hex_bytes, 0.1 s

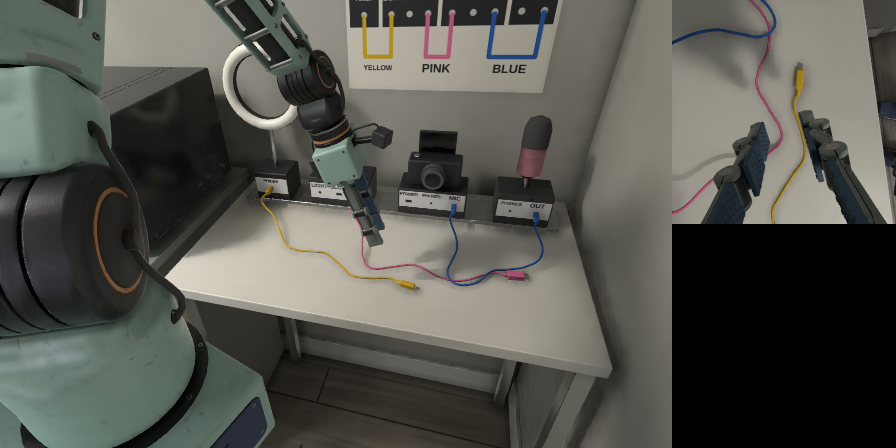R 41 426 595, 33 94 -5, -16 0 -99, 34. Camera 539, -4 57 82, 100 6 0

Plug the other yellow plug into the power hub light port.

8748618847D67FA889C12
